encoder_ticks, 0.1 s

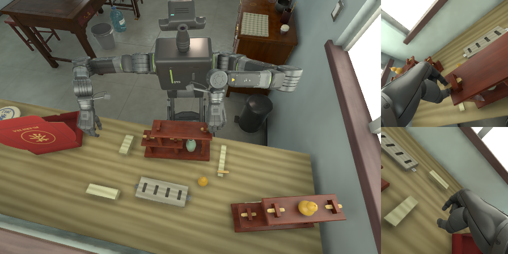R joints 140 101 -113 127 -104 79 -148, 380 -423 167, 0 0 -100, 100 -7 0, 13, tips 15 27 124, 15 66 125, 6 44 74, -10 40 66, -21 39 60. L joints 121 42 -84 124 80 -94 77, 424 120 252, 1 7 -100, -100 6 0, 0, tips 15 -36 124, 16 -57 126, 7 -45 63, -10 -43 56, -22 -42 51. Torso joints 216. Base. Camera 827 25 947, -51 0 -86, 2 100 -1
3646,3196,759,3494,869,2945,359,13,15,27,124,15,66,125,6,44,74,-10,40,66,-21,39,60,3429,2521,1087,3463,2962,978,2924,0,15,-36,124,16,-57,126,7,-45,63,-10,-43,56,-22,-42,51,216,0,0,2048

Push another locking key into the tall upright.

3646,3196,759,3494,869,2945,359,13,15,27,124,16,67,126,6,44,74,-10,40,66,-21,39,60,3429,2508,1087,3458,2962,976,2931,0,16,-47,121,18,-46,122,7,-45,63,-10,-43,56,-21,-41,51,216,0,0,2048
